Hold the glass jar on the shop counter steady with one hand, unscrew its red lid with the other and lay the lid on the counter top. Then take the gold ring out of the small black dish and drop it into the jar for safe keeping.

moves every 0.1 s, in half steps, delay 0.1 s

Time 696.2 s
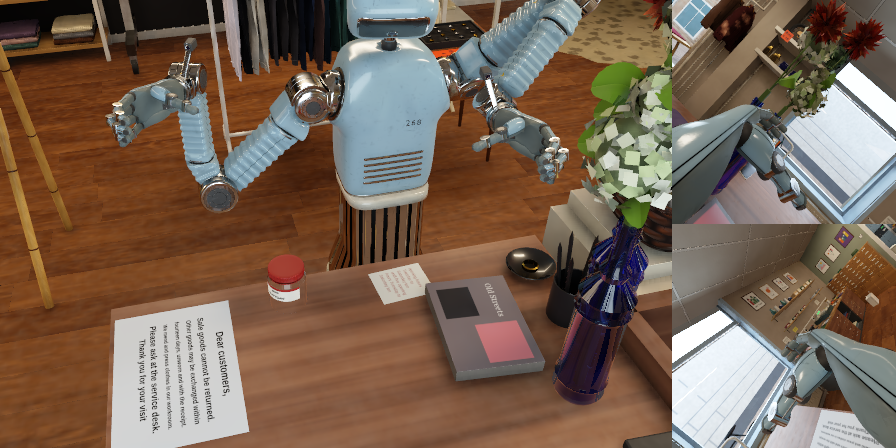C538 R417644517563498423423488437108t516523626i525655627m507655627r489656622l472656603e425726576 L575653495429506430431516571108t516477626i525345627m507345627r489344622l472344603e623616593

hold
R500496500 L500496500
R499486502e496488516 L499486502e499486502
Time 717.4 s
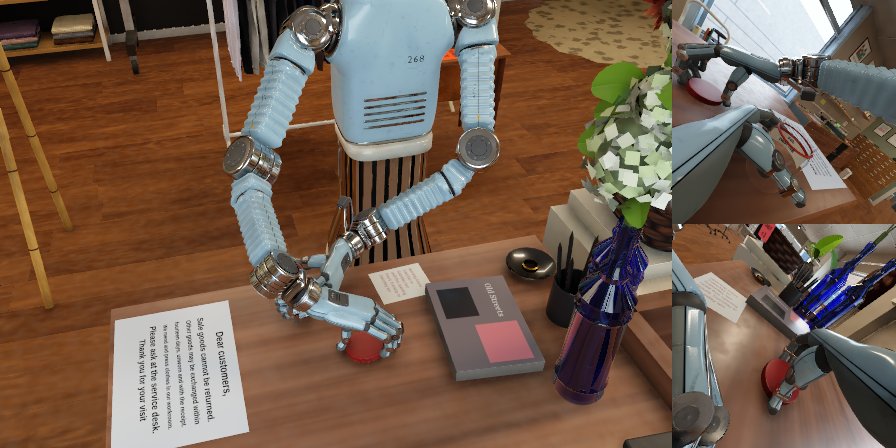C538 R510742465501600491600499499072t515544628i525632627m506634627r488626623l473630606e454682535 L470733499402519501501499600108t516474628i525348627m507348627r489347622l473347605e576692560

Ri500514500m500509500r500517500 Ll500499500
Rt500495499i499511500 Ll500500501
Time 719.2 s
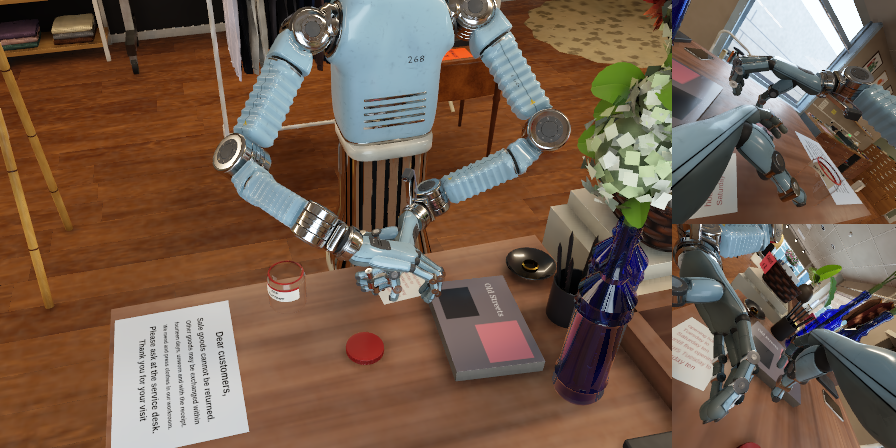C538 R537721482512598482599490512033t516566628i525614627m506616627r488617622l473620606e450684540 L514722511403520490489499599108t517474627i525348627m507347627r489347622l472346604e618684570

R586500555491488490500t500508500i500499500m501500500r500493500 L584488570499486502500e564490566
R556498537494492493500t501511495i499496499m500499499r500495500l500494500 L555492547499490502500l501500500e540494546
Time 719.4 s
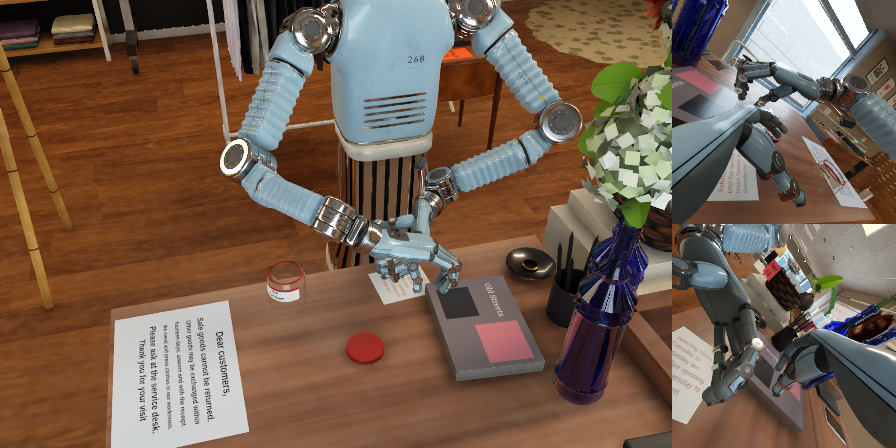C538 R544721486515597479598488515023t516570628i525609627m506611627r488612622l472615606e451686540 L521721516403520485485499599108t517474627i525348627m507347627r489347622l472346604e622684574

Rt500503500i500499500m500499500r500495500l500495500
Rt500504499i499493499m500495499
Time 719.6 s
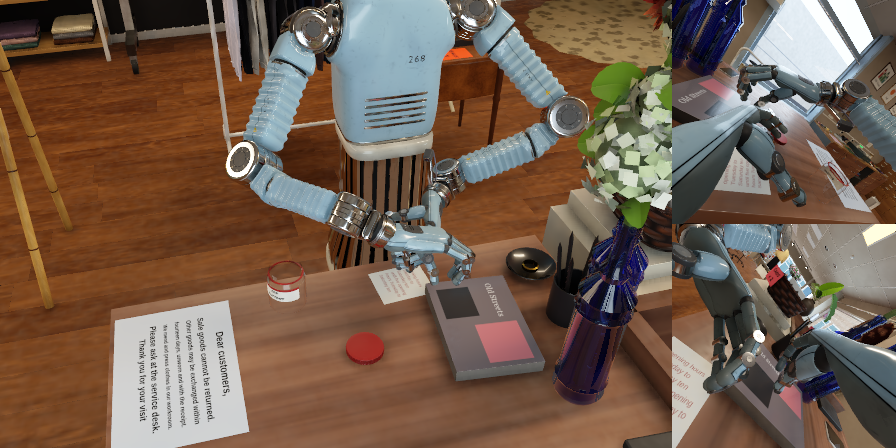C538 R550720490517596478598487518018t516576626i525609627m506612627r488610622l472612606e454688541 L526720521404520482481499598108t517474627i525348627m507347627r489347622l472346604e627683580

R494502498501500498500t500508498i499491498m500494499
Rt500494502i500498500m500495500
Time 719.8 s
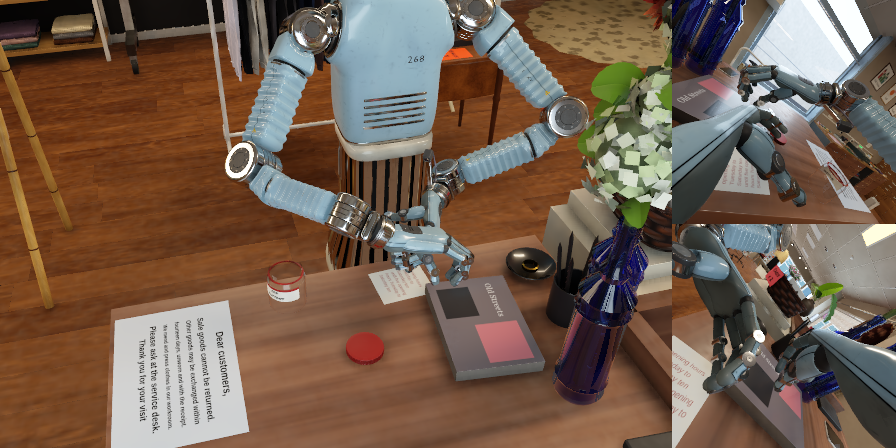C538 R549721489517596478597487518013t516577626i524606627m506609627r488607622l472609606e454688541 L525720520404520482482499598108t517474627i525348627m507347627r489347622l473346604e627683580

Rt500494501m500500501
Ri501503502m500499501
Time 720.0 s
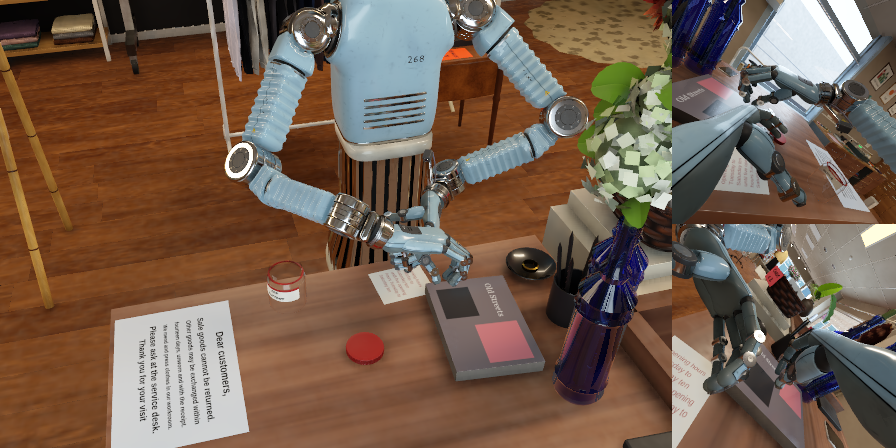C538 R549721489518596478597486518010t516578626i524603626m506606626r488606622l472609606e454688541 L526720520403519483482499598108t517474627i525348627m507347627r489347622l473346604e627683580

hold
R502500501 L501500503
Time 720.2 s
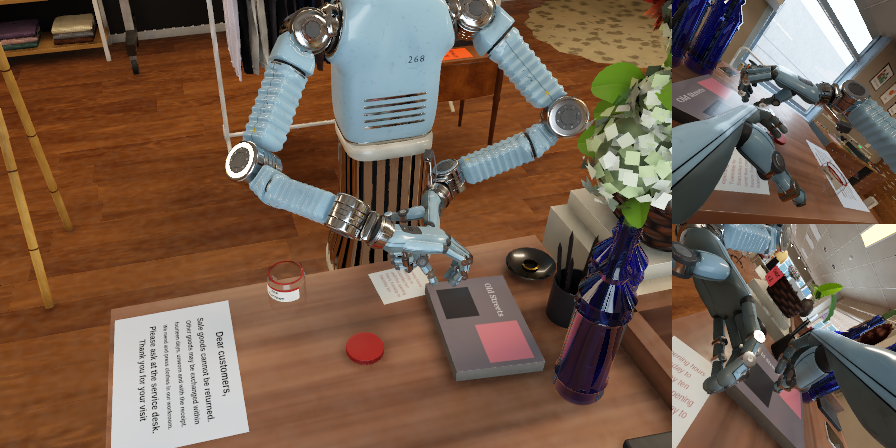C538 R549721489518596478597486518015t516574627i525605627m506606627r488606622l472609606e454688541 L526720520403519483482499598108t517474627i525348627m507347627r489347622l473346604e627683580

R514500508498498499500t500499500 L513498511500498500500
R531500519497496497500 L529498524498494499500
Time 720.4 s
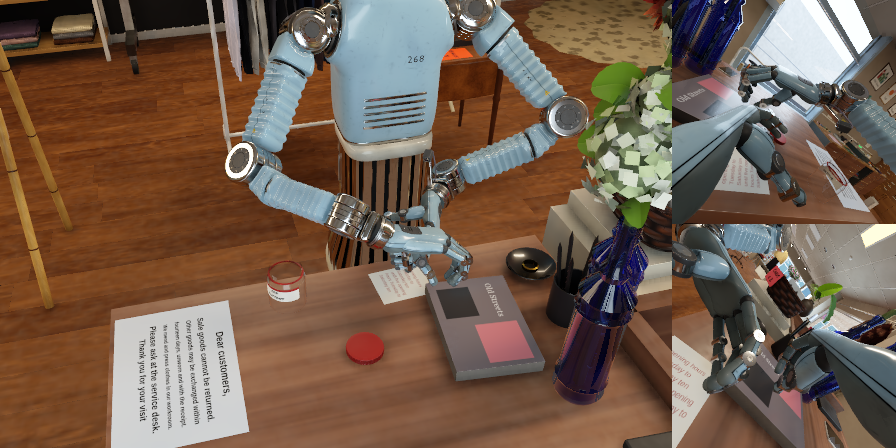C538 R550721490518596478597486519015t516573627i525605628m506605627r488606622l472609606e454689541 L527720521404520482481499598108t517474627i525348627m507347627r489347622l473346604e628682581

R557500535493492495500 L555494545497488501500
R579500550490490492500 L577488562499484502500
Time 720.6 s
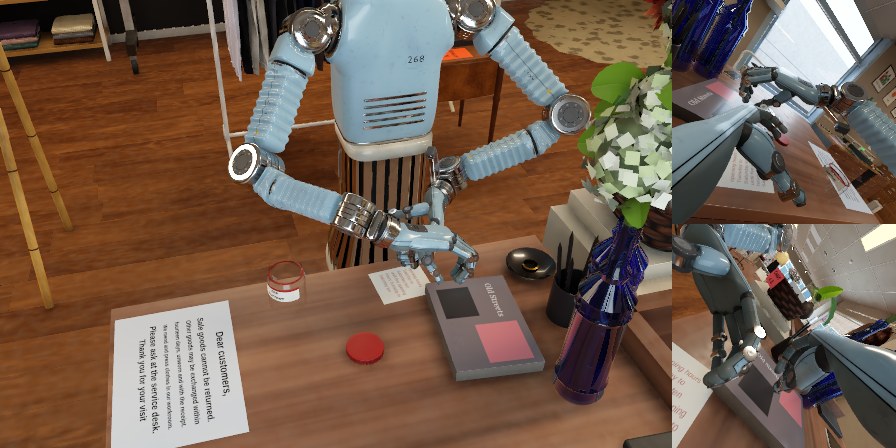C538 R556721493520595476596485522016t516573627i525605628m506605627r488606622l472609606e457690542 L532720525405519478477500597108t517474627i525348627m507347627r489347622l473346604e631682586

R588498556489488489500 L584486570500484500500
R587500558489488489500 L586488570500484500500e546466569
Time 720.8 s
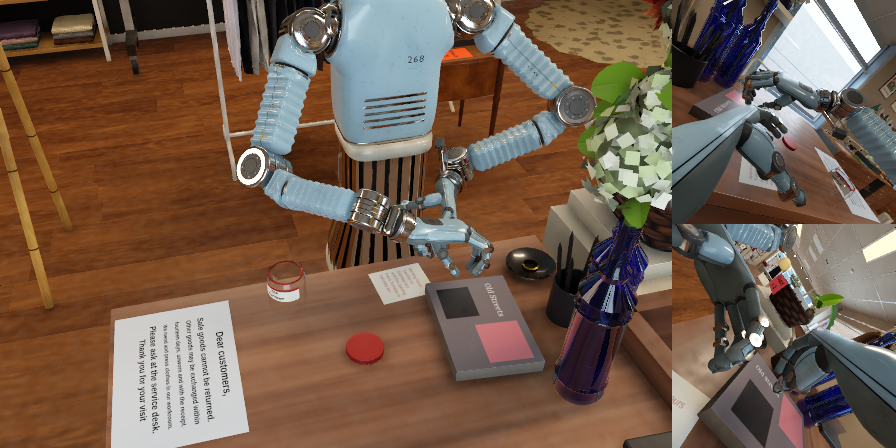C538 R566721499525593474595482527016t516573627i525605628m506605627r488606622l472609606e462693543 L542718533406520471471500596108t517474627i525348627m507347627r489347622l473346604e637679594

R586500555491488490500 L585488568499484502500e542460568
R586500555491488490500 L583486567499484502500e538456568
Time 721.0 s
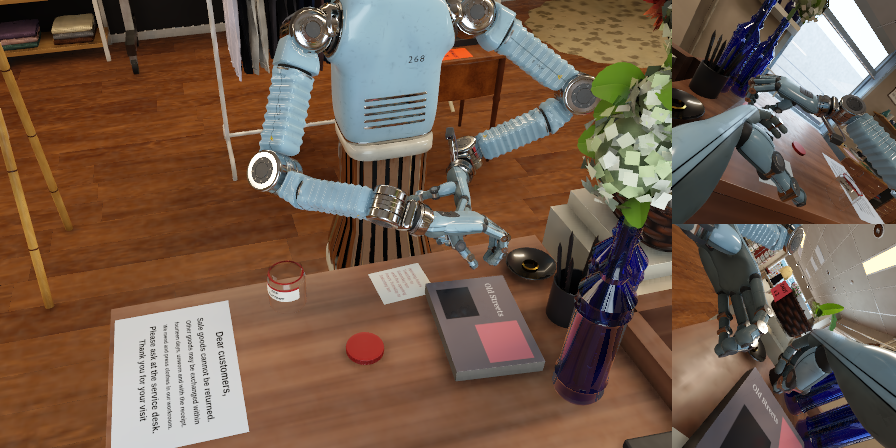C538 R573721504528592472593480530016t516573627i525605628m506605627r488606622l472609606e464694543 L549717538408520467466500594108t517474627i525348627m507347627r489347622l473346604e640677598

R588500554491488490500 L585486568499486502500e534450567
R588502556491490490500 L583488567499486502500e529448563
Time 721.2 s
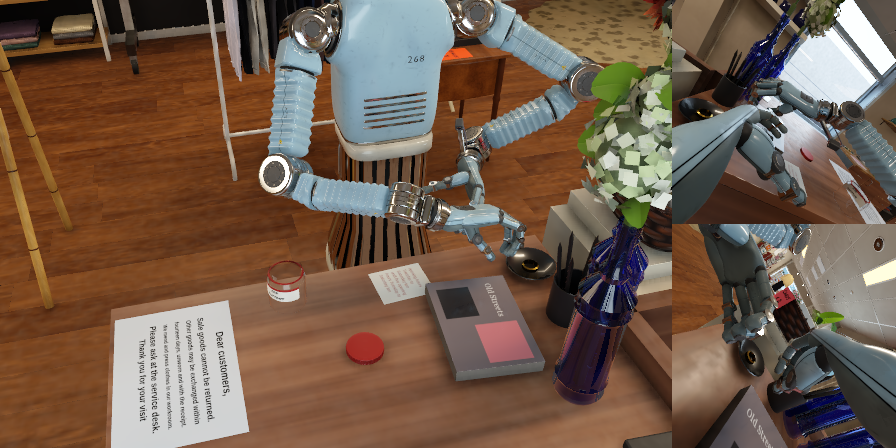C538 R583721510533589470591478535016t516573627i525605628m506605627r488606622l472609606e470696544 L559716545410520461461500592108t517474627i525348627m507347627r489347622l473346604e644672606

R584504554490490492500 L575488561499488502500e522450554
R581510551492490493500 L564490551499492502500
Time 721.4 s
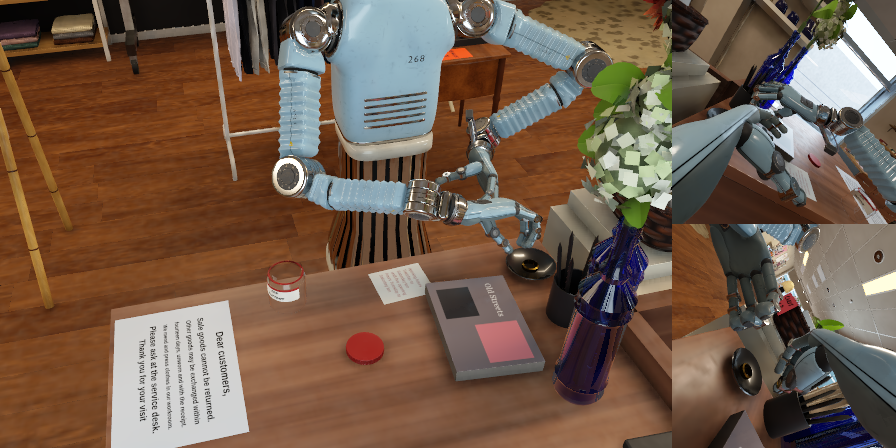C538 R596721517538587468588476541016t516573627i525605628m506605627r488606622l472609606e480698545 L570714554412520456455500589108t517474627i525348627m507347627r489347622l473346604e648663616

R569524544494492493500e545500500 L549492539500494500500
R552536533496496494500e530498499 L535496526500496500500
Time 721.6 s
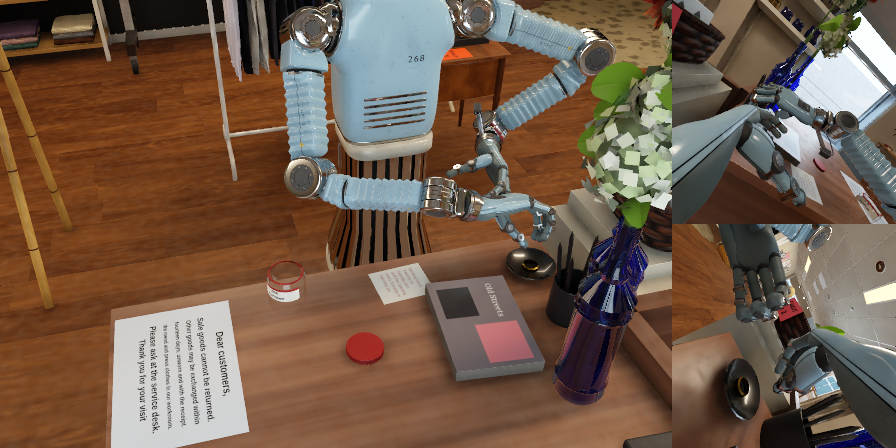C538 R602722521541585468586475544016t516573627i525605628m506605627r488606622l472609606e484699546 L574713558413520454453500588108t517474627i525348627m507347627r489347622l473346604e649660618

R526540517497498497500 L518498515
R507538505499498497500
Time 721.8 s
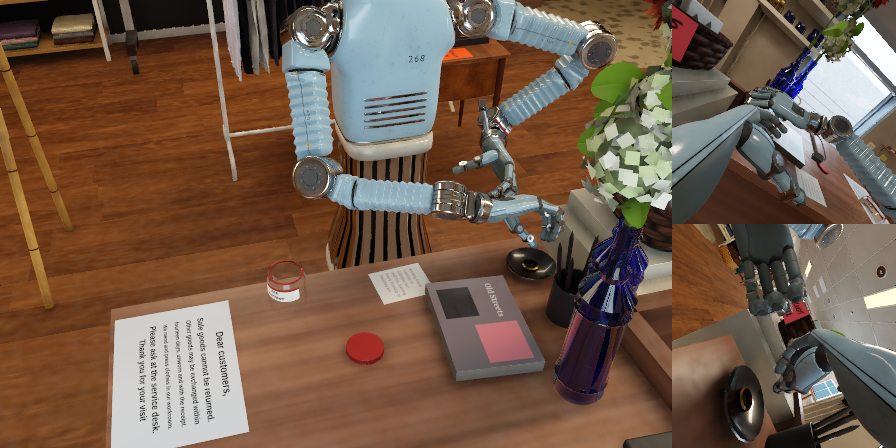C538 R607727524543584467586475545016t516573627i525605628m506605627r488606622l472609606e487698546 L578713560414520453452500588108t517474627i525348627m507347627r489347622l473346604e650657620

R499522502
hold
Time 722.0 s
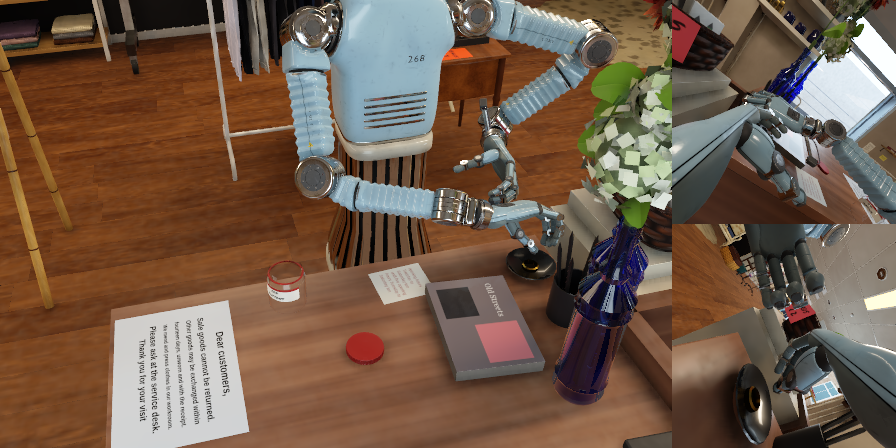C538 R608730525544584467585474546016t516573627i525605628m506605627r488606622l472609606e489699547 L578713560414520453452500588108t517474627i525348627m507347627r489347622l473346604e650657621

hold
hold
R498504499
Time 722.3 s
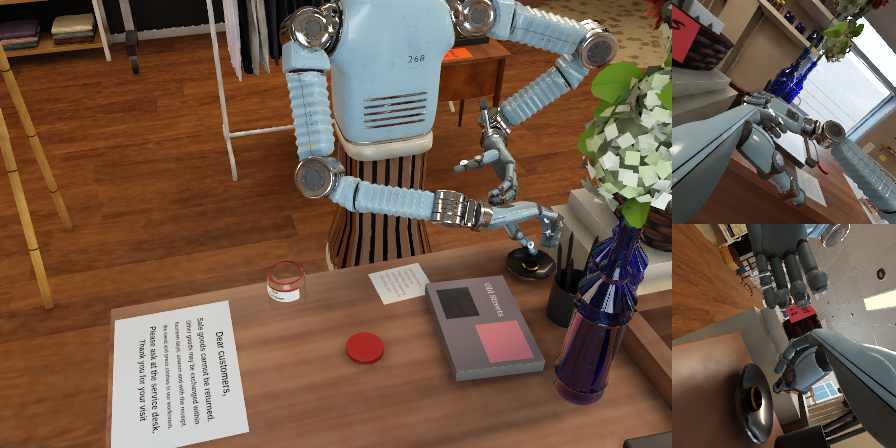C538 R608731525544584467585474546016t516573627i525605628m506605627r488606622l472609606e489699547 L578713560414519453452500588108t517474627i525348627m507347627r489347622l473346604e650657621

R498518499
R499530497
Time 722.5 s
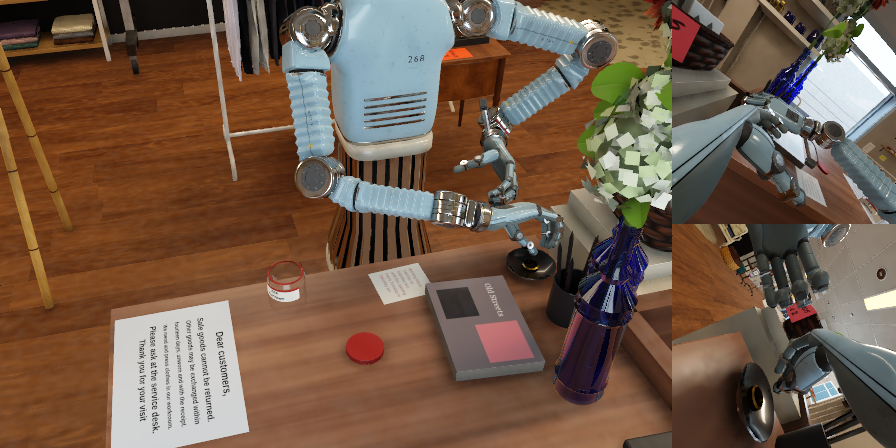C538 R608732525543584467585474546016t516573627i525605628m506605627r488606622l472609606e489700548 L578713560414519453452500588108t517474627i525348627m507347627r489347622l473346604e650657621

R501536498
R501534498
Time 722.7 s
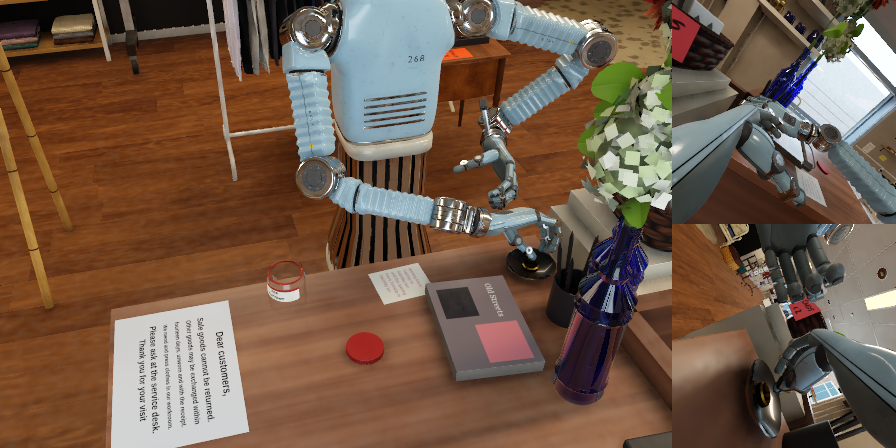C538 R608735524543584467585474546016t516573627i525605628m506605627r488606622l472609606e489700548 L578713560414519453452500588108t517474627i525348627m507347627r489347622l473346604e650657621

R500526500
R498520499
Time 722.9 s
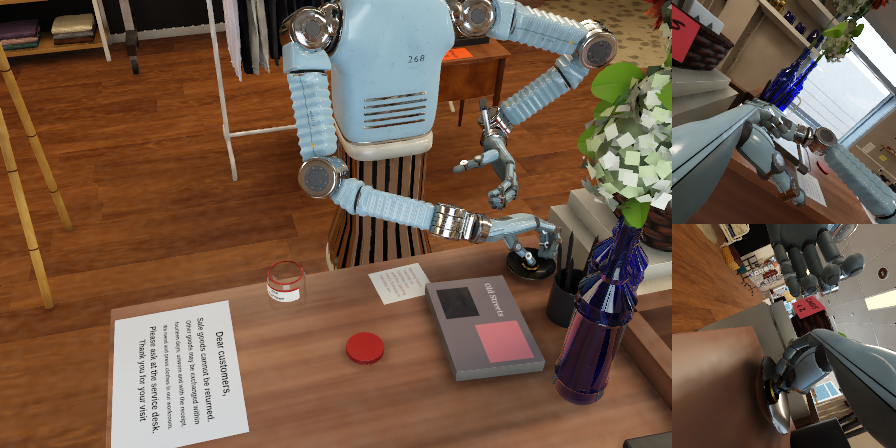C538 R608739524544584467585474546016t516573627i525605628m506605627r488606622l472609606e491701550 L578713560414519453452500588108t517474627i525348627m507347627r489347622l473346604e650657621

hold
hold
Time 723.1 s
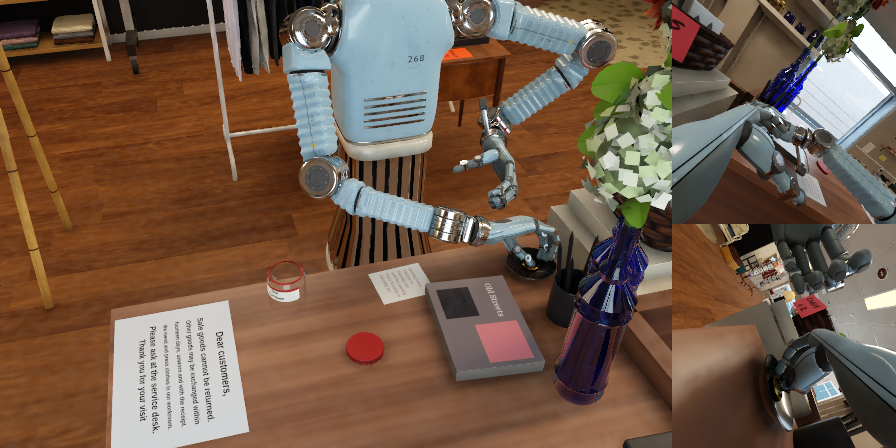C538 R608740524544583467585473546014t516574626i525604627m506605627r488606622l472609606e491701550 L578713560414519453452500588108t517474627i525348627m507347627r489347622l473346604e650657621

Rt500505500i500496500m500495500r500495500l500495500 L501500498
hold
Rt500503500i500496500m500495500r500495500l500495500
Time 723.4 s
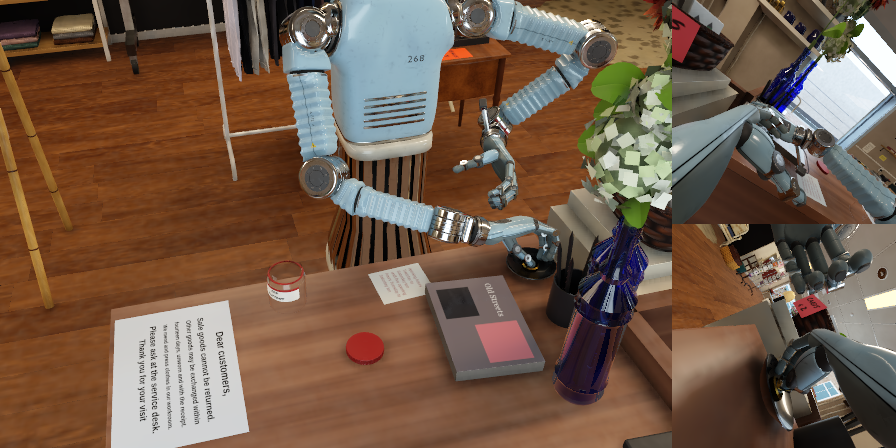C538 R608740524544584467585473546013t516574626i525603627m506604627r488605622l472608606e491701550 L578713560414519453452500588108t517474627i525348627m507347627r489347622l473346604e650657621

Rt501498500i500496500m500495500r500495500l500495500
Ri500496500m500495500r500495500l500495500
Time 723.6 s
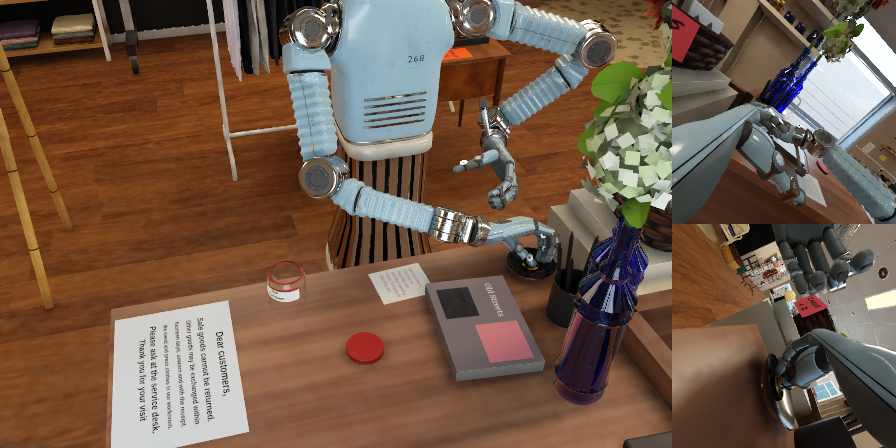C538 R608740524544584467585474546005t515578626i525600627m506600627r488601623l472604606e491701550 L578713560414519453452500588108t517474627i525348627m507347627r489347622l473346604e650657620

Ri500496500m500495500r500495500l500495500
Rt501502500i500496500m500496500r500496500l500496500
